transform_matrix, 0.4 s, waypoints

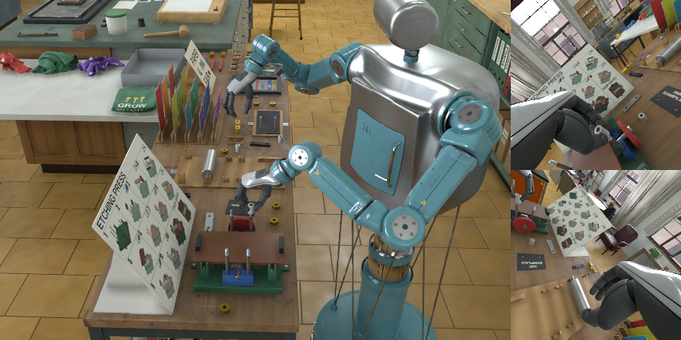R 344 -420 210, 0 0 -100, 100 0 0, 27, tips 14 26 124, 21 68 125, 4 68 125. L 506 -30 140, 11 -12 -99, -82 55 -15, 8, tips 16 -34 124, 23 -58 125, 7 -56 125. Base. Camera 1021 957 949, -40 -75 -53, -88 47 0
right matrix: 0.003 1.000 -0.002 0.344 1.000 -0.003 0.002 -0.420 0.002 -0.002 -1.000 0.210; gripper: 0.027; thumb: 0.014 0.026 0.124; index: 0.021 0.068 0.125; middle: 0.004 0.068 0.125
left matrix: -0.560 -0.821 0.106 0.506 -0.827 0.549 -0.120 -0.030 0.040 -0.154 -0.987 0.140; gripper: 0.008; thumb: 0.016 -0.034 0.124; index: 0.023 -0.058 0.125; middle: 0.007 -0.056 0.125
base: 0.000 0.000 0.000

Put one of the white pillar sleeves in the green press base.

right thumb: 0.015 0.026 0.124; index: 0.021 0.067 0.125
left matrix: -0.560 -0.821 0.105 0.507 -0.827 0.549 -0.119 -0.029 0.040 -0.154 -0.987 0.122; gripper: 0.000; thumb: 0.017 -0.048 0.120; index: 0.022 -0.051 0.122; middle: 0.006 -0.050 0.122
